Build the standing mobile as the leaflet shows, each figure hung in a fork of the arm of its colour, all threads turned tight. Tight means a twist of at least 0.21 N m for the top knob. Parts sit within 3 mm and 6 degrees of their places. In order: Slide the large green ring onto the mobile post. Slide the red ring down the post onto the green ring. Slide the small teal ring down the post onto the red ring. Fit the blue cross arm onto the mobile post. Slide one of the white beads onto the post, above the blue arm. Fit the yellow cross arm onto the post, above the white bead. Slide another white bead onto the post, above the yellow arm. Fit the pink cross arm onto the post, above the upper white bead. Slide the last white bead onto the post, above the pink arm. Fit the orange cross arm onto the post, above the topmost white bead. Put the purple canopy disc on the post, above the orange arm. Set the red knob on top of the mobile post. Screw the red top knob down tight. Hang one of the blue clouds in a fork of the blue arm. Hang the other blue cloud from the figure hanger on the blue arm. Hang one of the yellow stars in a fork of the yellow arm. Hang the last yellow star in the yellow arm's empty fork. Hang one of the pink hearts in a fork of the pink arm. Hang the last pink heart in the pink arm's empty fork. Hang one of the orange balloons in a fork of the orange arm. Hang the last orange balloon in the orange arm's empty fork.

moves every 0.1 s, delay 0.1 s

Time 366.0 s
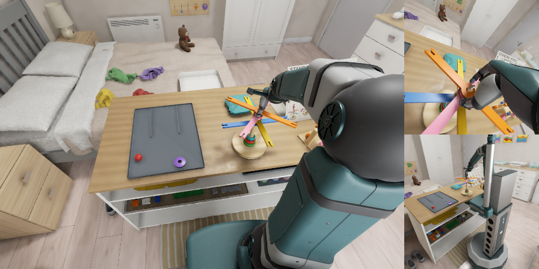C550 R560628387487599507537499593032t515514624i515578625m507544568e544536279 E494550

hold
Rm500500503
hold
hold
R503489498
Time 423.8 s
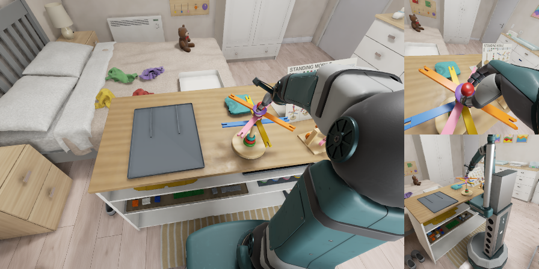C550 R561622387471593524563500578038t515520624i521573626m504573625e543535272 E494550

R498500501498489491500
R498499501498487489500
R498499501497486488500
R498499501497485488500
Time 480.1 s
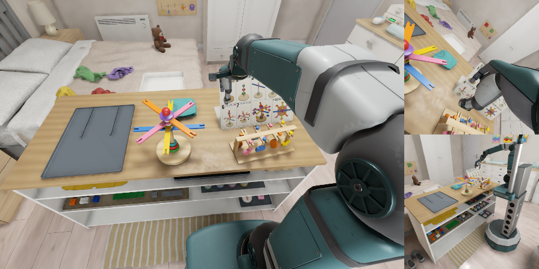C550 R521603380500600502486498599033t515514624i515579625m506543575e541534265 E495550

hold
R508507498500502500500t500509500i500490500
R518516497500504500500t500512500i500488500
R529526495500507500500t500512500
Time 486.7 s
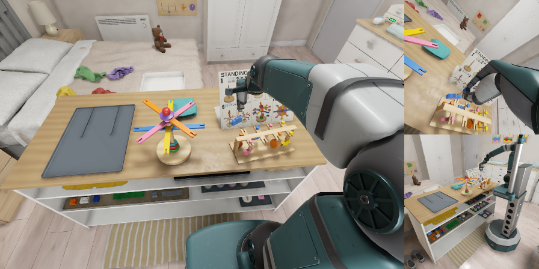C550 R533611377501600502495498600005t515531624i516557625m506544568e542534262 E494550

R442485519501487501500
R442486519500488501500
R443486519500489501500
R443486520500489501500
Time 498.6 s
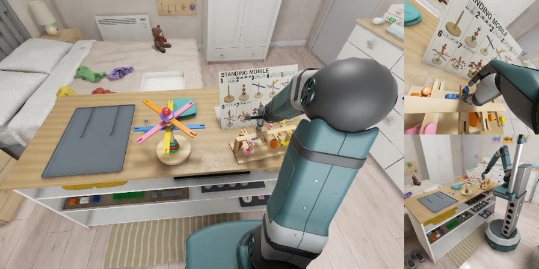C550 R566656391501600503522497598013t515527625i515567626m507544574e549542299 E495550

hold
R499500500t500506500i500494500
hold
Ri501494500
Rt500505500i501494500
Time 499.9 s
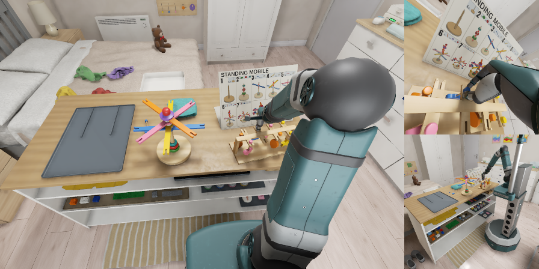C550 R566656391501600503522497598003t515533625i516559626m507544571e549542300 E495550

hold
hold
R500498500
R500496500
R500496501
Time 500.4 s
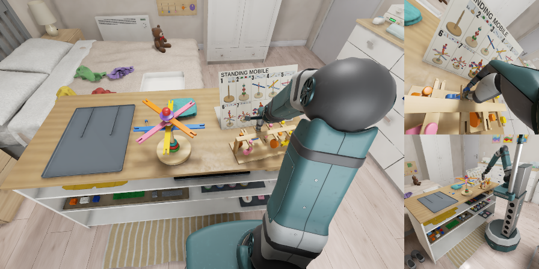C550 R566656391501600503522497598003t515533625i516559626m507544568e549542299 E494550

R500497502
R498498508500499500500
R496498515500498500500
R494492522500498500500
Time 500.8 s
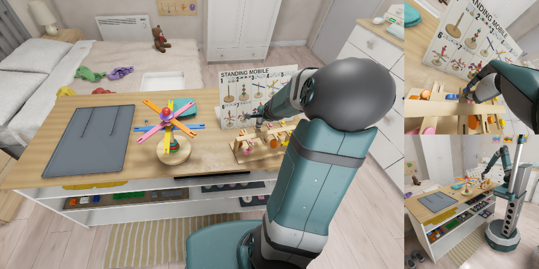C550 R565655393501600503521497598003t515533625i516559626m507544568e549542299 E494550

R491485524500497500500
R478480521500495500500
R464480514500492500500
R452482506500490500500
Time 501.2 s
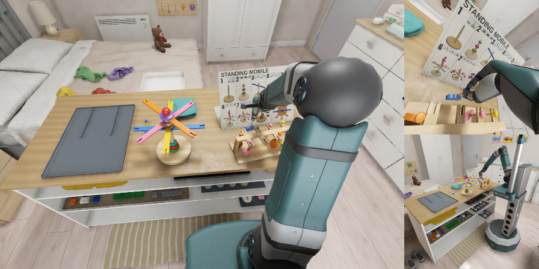C550 R559649402500600502515498599003t515533625i516559626m507544568e548543302 E494550

R446485497500489500500
R444487487501489500500
R446488479500489500500
R448488472500489500500
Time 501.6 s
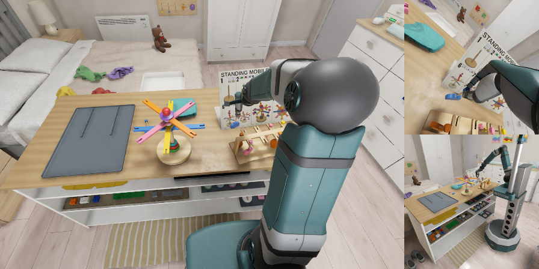C550 R538643399500600503500497600003t515533625i516559626m507544568e542541297 E494550

R451489468500489501500
R454491467500490501500
R459492469499491501500
R468495478499492500500
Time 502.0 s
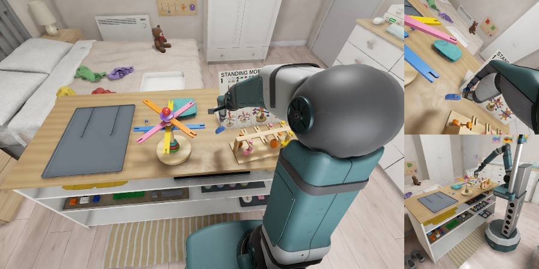C550 R520638387500600504485496599003t515533625i516559626m507544568e539537286 E495550

R476499487499494500500
R479504494500496501500
R480506497500496501500
R487504498
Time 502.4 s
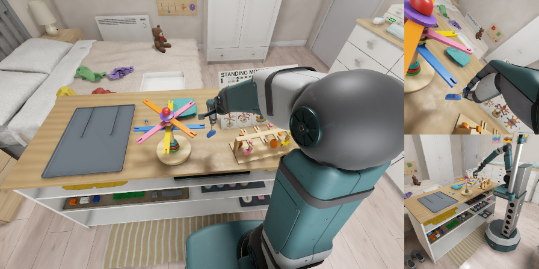C550 R511638382499600503477497597003t515533625i516559626m507544568e538536282 E494550

hold
R499500500
R499500500
hold
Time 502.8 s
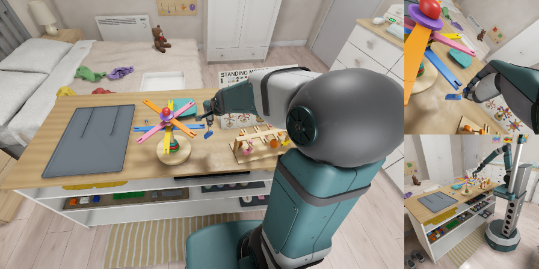C550 R508639382499600503476497597003t515533625i516559626m507544568e537537283 E494550

hold
R494500500500498500500
R488499500500497500500
R485500500500497500500
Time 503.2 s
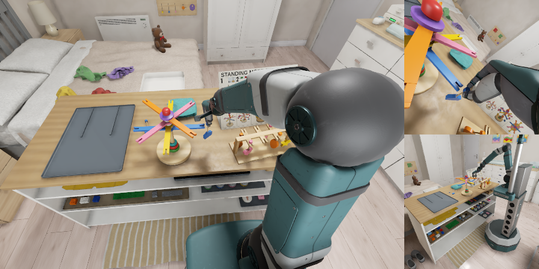C550 R507639382499600503474497597003t515533625i516559626m507544568e537537283 E494550

R487500500500497500500
R488501499500497500500
R489501499
R492502499500499500500
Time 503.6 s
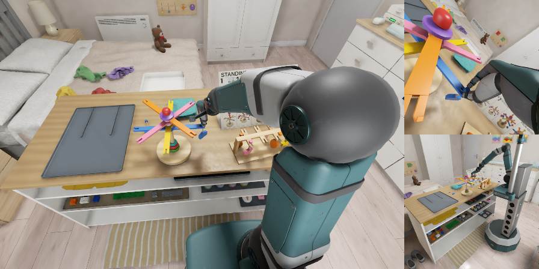C550 R502639382499600503470497595003t515533625i516559626m507544568e536537284 E494550

R496503499500499500500
R499503500
R500503500
hold
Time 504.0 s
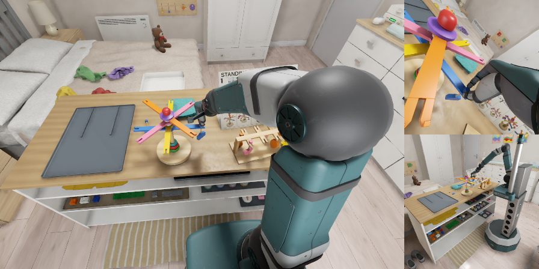C550 R500640381499600503469497595003t515533625i516559626m507544568e535537285 E494550

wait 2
Rt500503499i500497499
Rt500499500i500499500
Rt500498500i500502500
Rt500496500i500504500
Rt500492499i499510499m500500502
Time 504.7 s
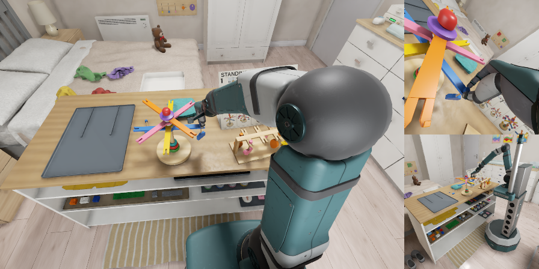C550 R500641381499600503469497595005t515532625i516560626m507544568e535537286 E495550

Rt500494499i499508499m500499503
Rt500497499i500504499m500499504
hold
Rt500501500i500499500m500500502
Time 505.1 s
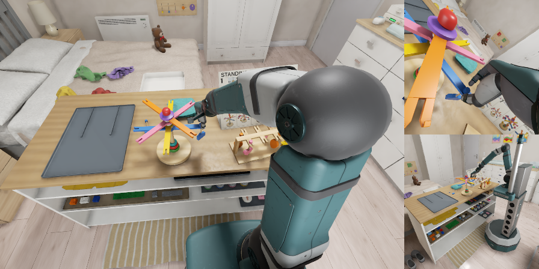C550 R500641381499600503469497595015t515525624i515568625m507543571e535537286 E495550

Rm499501502
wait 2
R500489500m500500501
R500479500i500499500
R502476500
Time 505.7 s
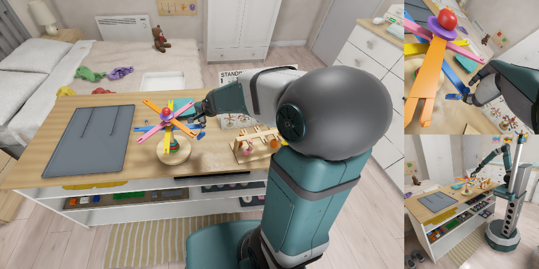C550 R500640381499600503469497595014t515526624i515568625m506543574e535537285 E494550

R505482500500501500500
R516491500500504500500
R528499500500507500500
R542505500500510500500
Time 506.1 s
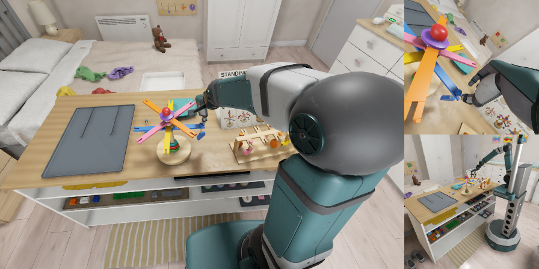C550 R503632381499600503471497596014t515526624i515567625m506543574e537536280 E494550

R551508500499512500500
R556508500500513500500
R558508500500513499500
R559508500500513499500
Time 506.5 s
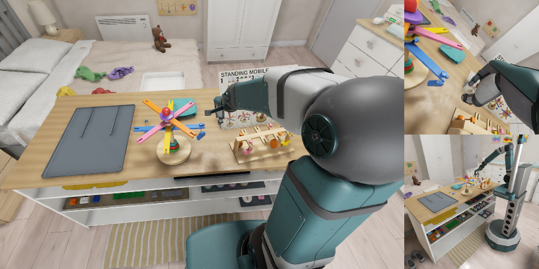C550 R521635381499600503487497599014t515526624i515567625m506543574e540535278 E495550

R560509501500514499500
R560509501500514500500
R560509500500514499500
R560508499500514499500
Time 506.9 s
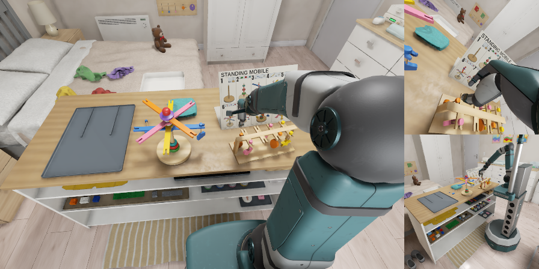C550 R544638382500600503506497600014t515526624i515567625m506543574e542536279 E495550

R561508499500514499500
R560508499500513499500
R560509499500513499500
R561509499500513499500
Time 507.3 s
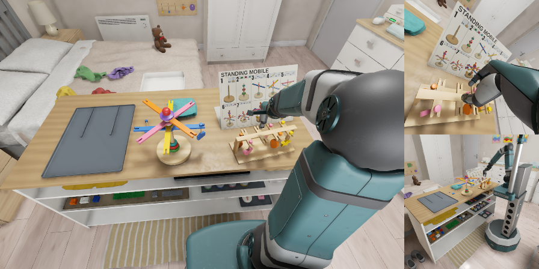C550 R566641381500600503525497597014t515526624i515567625m506543574e546536283 E495550

R560509499500513500500
R558509499500512499500
R555508498500510499500
R544507497500508499500
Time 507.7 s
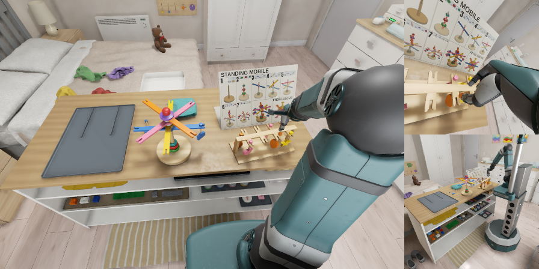C550 R589645381500600502541498591014t515526624i515567625m506543574e552539289 E494550

R531505497500506500500
R516503498
hold
R502500499
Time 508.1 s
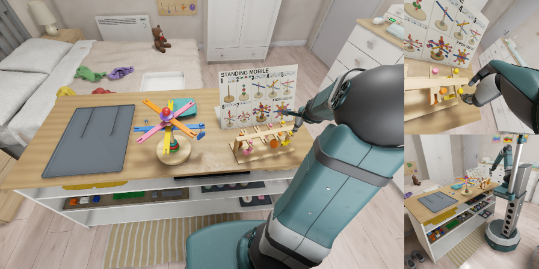C550 R602647381501600502549498587014t515526624i515567625m506543574e557540292 E495550

R501500499
hold
R501500500500500500500
R500504501
R500511504
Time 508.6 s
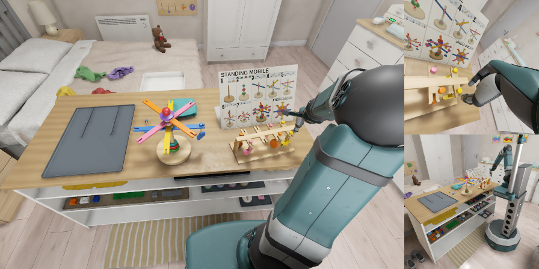C550 R603647381501600502549498587014t515526624i515567625m506543574e557540292 E494550

R499516506500499500500
R500517506
R500516504
R500514502
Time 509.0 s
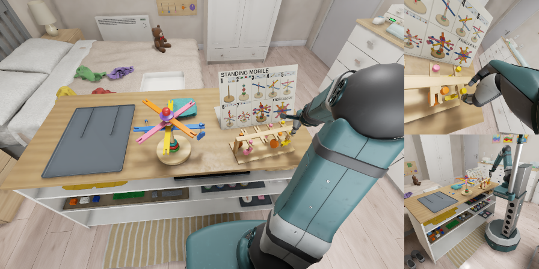C550 R602653382501600502548498587014t515526624i515567625m506543574e559542296 E494550

R500510501
hold
hold
hold
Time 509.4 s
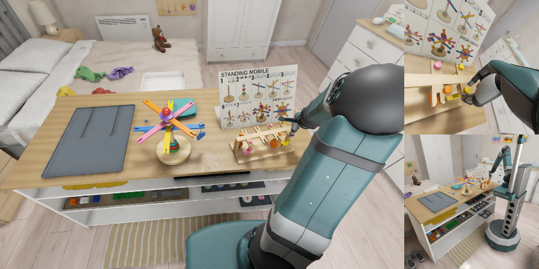C550 R603657383501600502548498587014t515526624i515567625m506543574e560544299 E495550

Rt500504500i500495500
hold
Rt500504500i500495500
Rt500501500i501494500
Rt500499500i501495500
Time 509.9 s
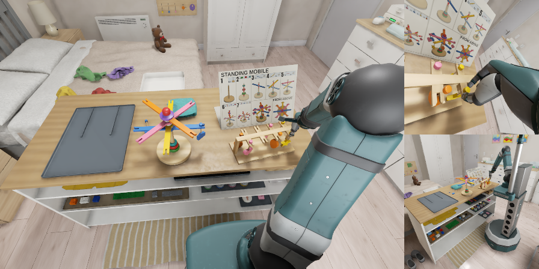C550 R603657383501600502548498587008t515529624i515562626m506543574e560544299 E495550

Ri501494500
Ri500494500
Rt500503500i500497499
Rt500505499i500496498m500500497
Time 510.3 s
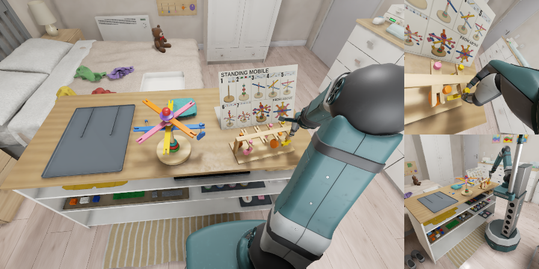C550 R603656383501600502548497587007t515528624i516557626m506543574e560544299 E494550

Rt500507499i501495498
Rm500500497
Rm500500497
Rm500500497
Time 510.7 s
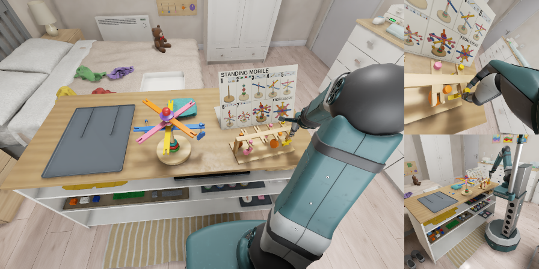C550 R603656383501600502548498587005t515530624i516556626m506543571e560544299 E495550

hold
hold
R500498500
R500496500
R500496500
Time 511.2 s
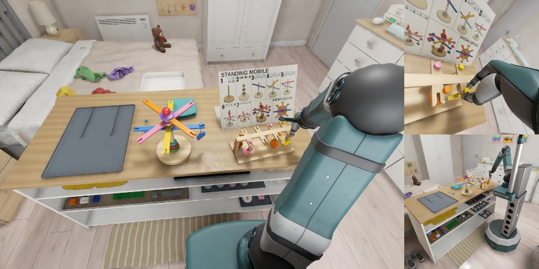C550 R602656383501600502548498587005t515530625i516556626m506544569e560544299 E495550

R500497498
R502498492500501500500
R504498485500502500500
R506492479500503500500
